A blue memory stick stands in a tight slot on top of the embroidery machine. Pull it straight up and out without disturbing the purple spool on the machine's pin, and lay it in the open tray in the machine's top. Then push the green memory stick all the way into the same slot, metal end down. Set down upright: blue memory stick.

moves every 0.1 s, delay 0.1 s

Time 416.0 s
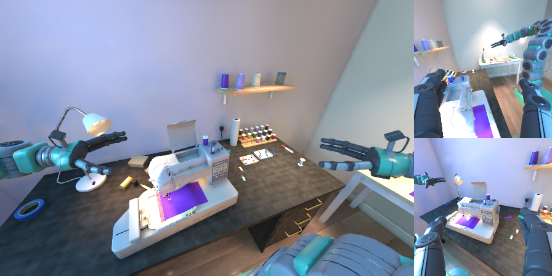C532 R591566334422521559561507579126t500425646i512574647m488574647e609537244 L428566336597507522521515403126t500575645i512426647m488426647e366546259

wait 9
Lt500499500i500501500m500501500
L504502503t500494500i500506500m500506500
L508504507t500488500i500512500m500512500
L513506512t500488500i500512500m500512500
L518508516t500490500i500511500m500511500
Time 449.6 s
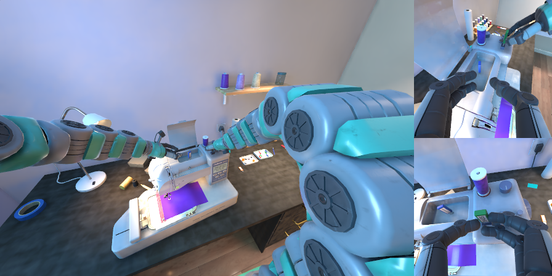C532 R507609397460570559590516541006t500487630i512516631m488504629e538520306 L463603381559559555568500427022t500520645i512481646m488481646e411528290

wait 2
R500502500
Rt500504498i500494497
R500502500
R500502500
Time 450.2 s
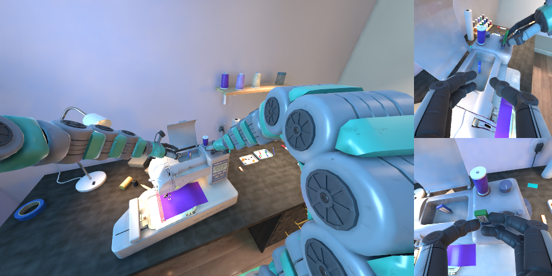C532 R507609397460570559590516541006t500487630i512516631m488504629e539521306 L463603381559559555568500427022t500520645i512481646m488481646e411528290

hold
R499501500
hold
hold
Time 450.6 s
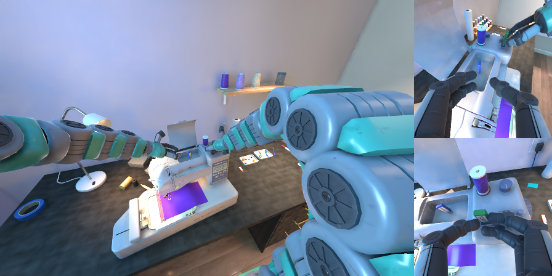C532 R507610397460570559590516541006t500487631i512515630m488504629e539521307 L463603381559559555568500427022t500520645i512481646m488481646e411528290

Rt500503498i500496498
Rt500501499i500498499
Rt500499500i500501500
Rt500498500m500502500
Rt500497500i500503500m500503500
Rt500497500i500503500m500504500
Rt500495499i500506500m500508500
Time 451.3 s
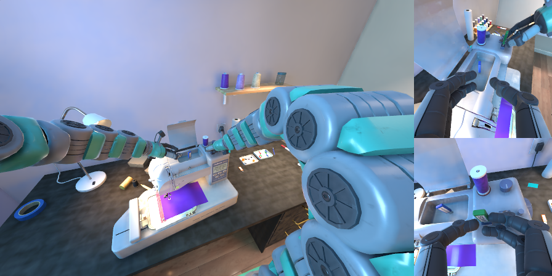C532 R507610397460570559590516541010t500485631i512517630m488506629e539521307 L463603381559559555568500427022t500520645i512481646m488481646e411528290

Rt500492499i500509500m500515501
Ri500506500
Ri500502500m500510501
Rt500499500i500498500
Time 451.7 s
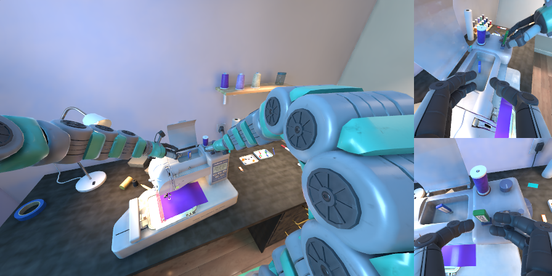C532 R507610397460570559590516541028t500477630i512525630m488519630e539521307 L463603381559559555568500427022t500520645i512481646m488481646e411528290

hold
hold
hold
R500491500
R499482501
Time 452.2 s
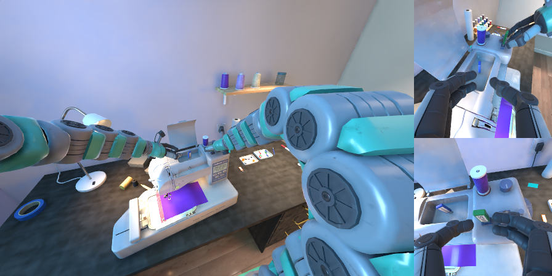C532 R507610397460570559590516541028t500477630i512522630m488522630e539521307 L463603381559559555568500427022t500520645i512481646m488481646e411528290

R498477501
R497475501
R494478502
R490485503
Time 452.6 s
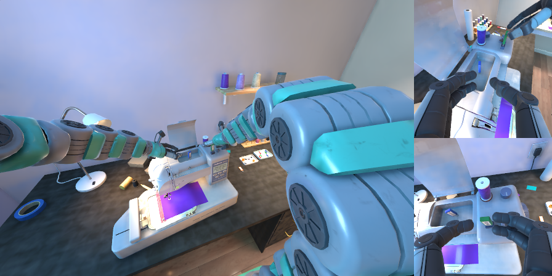C532 R506601397460570559590516541028t500477630i512522630m488522630e531518302 L463603381559559555568500427022t500520645i512481646m488481646e411528290

R486493503
R485498504
R490503503
R495506502
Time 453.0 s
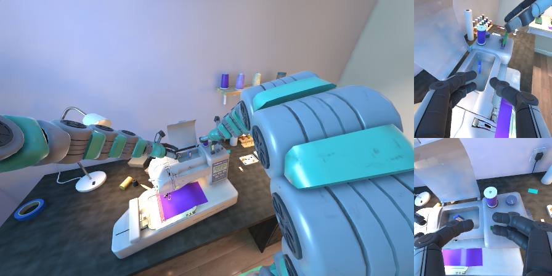C532 R501597398460571559590516541028t500477630i512522630m488522630e525518302 L463603381559559555568500427022t500520645i512481646m488481646e411528290

R499506501e499503503
R501506501e499502503
R502506501m500500501e503502504
R503507501e506501505
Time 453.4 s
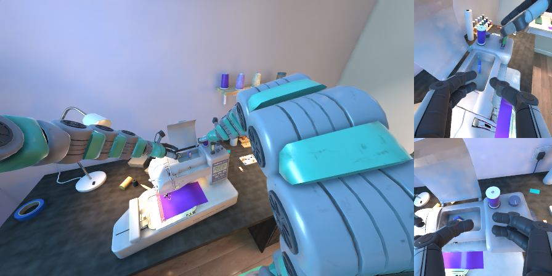C532 R500599399460570559590516541028t500477630i512522630m488521629e525519303 L463603381559559555568500427022t500520645i512481646m488481646e411528290

R502508501m500503503e506501505
R502509501e506502506
R501509501m500506504e506502506
R501509501m500507505e507502505
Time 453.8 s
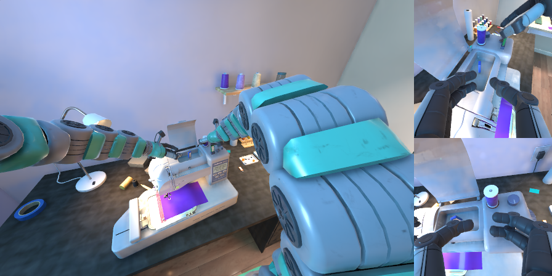C532 R500601400460570559590516541026t500477630i512522630m488518628e526519304 L463603381559559555568500427022t500520645i512481646m488481646e411528290

Rm500508505e506501504
R500507500m500510506
Rm500511507
Rm500512507
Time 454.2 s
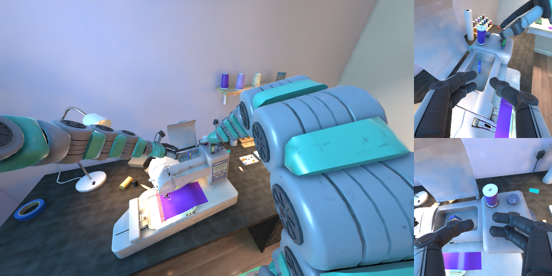C532 R501602400461570559590516541026t500477630i512522630m488517627e527519305 L463603381559559555568500427022t500520645i512481646m488481646e411528290

Rm500513507
Rm500513508
Rm500514508
hold
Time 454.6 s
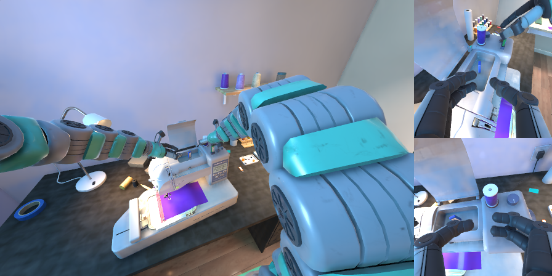C532 R501601400461571559590515541027t500477630i512522630m488519628e526519304 L463603381559559555568500427022t500520645i512481646m488481646e411528290

Rm500514508
R499504499
R498500498m500515509
R498495498m500514507
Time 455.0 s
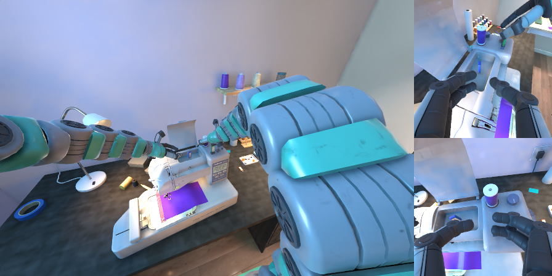C532 R500601399461571559590515541028t500477630i512522630m488521630e525519304 L463603381559559555568500427022t500520645i512481646m488481646e411528290

R499490498
R505484497m500506502
R513478494m500492496
R521475491m500489494
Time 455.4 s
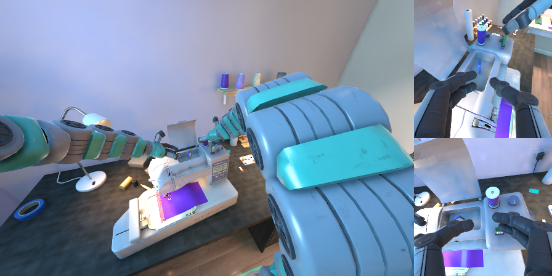C532 R501597398461570559590516541034t500477630i512522630m488534637e524518301 L463603381559559555568500427022t500520645i512481646m488481646e411528290

R524475489m500490495
R521480492m500495497
R514486494
R507493498
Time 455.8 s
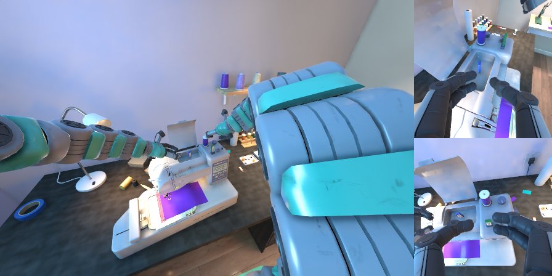C532 R510587394460570559590516541029t500477630i512522630m488523631e527514295 L463603381559559555568500427022t500520645i512481646m488481646e411528290

hold
R500500500
hold
hold
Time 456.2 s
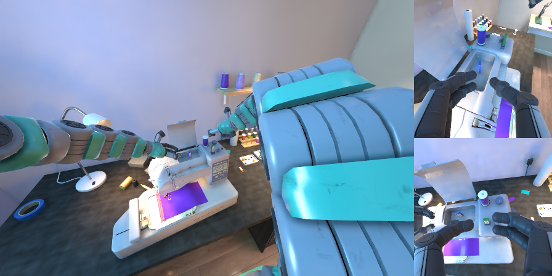C532 R511585394460570559590516541029t500477630i512522630m488523631e528514294 L463603381559559555568500427022t500520645i512481646m488481646e411528290

hold
hold
hold
hold
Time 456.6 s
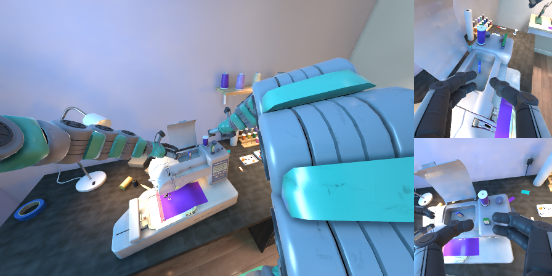C532 R511585394460570559590516541029t500477630i512522630m488523631e528514294 L463603381559559555568500427022t500520645i512481646m488481646e411528290

hold
hold
hold
hold
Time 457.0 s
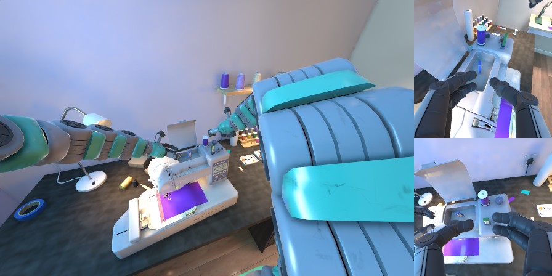C532 R511585393460570559590516541029t500477630i512522630m488523631e528514294 L463603381559559555568500427022t500520645i512481646m488481646e411528290

done
